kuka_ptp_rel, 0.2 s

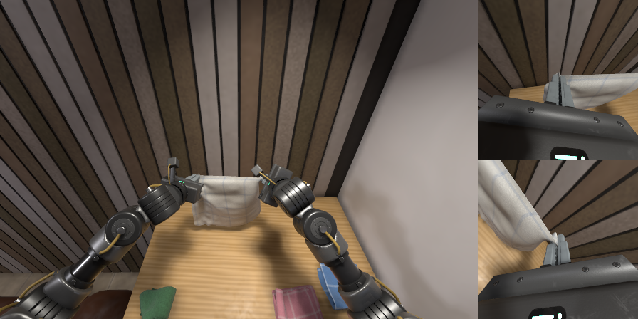R joints 28 8 -31 110 -3 -73 -31, 646 -84 1131, 84 21 -50, 54 -41 74, 2. L joints 31 25 -36 113 -14 -64 43, 646 146 1131, 88 -21 -42, -28 -95 -12, 2. Torso joints 901. Base. Head 0 38. Camera 137 0 1610, 79 0 -62, 0 -100 0

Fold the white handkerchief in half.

R: GRIP(0.4)
L: GRIP(0.0)
